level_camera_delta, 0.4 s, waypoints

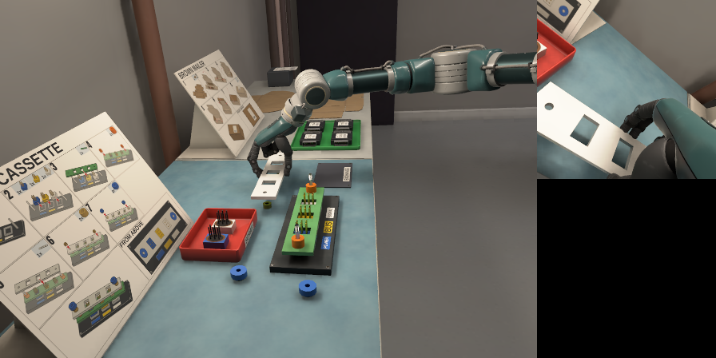R -28 421 964, 0 100 0, -98 0 20, 50, tips 15 14 124, 24 79 125, 7 79 125, -10 41 58, -21 40 53. Base. Camera 1325, -4 42 91, 100 9 0

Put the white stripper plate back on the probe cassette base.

R518435445500500500485t502527495i499486498m499487497r499501499l500501499 B500500500
